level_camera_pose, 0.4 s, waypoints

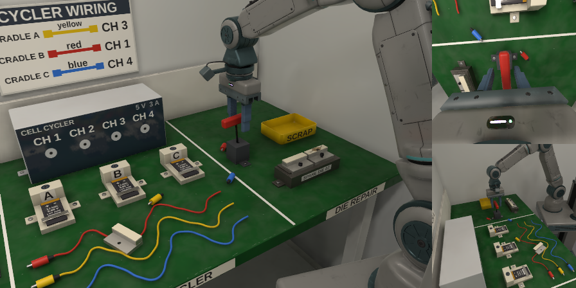R 52 382 819, 1 100 0, -55 0 84, 44. Camera 489, -1 47 88, 100 2 0
R513596455501600500445500584044

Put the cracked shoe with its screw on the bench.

R515584454502600501458499591037
